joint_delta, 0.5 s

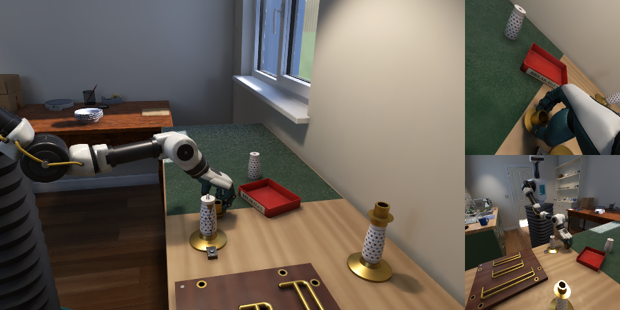R joints 32 3 61 -3 -56 9, 621 -272 37, 0 0 -100, 99 -16 0, 22, tips 15 27 124, 24 65 126, 7 64 126, -10 43 56, -22 42 51. Torso joints 413. Base. Camera 243 -1007 526, 47 80 -37, 87 -49 2

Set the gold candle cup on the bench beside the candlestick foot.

R500500501500499500536t500481500i500519500m500519500r500499505l500499504 B500500500
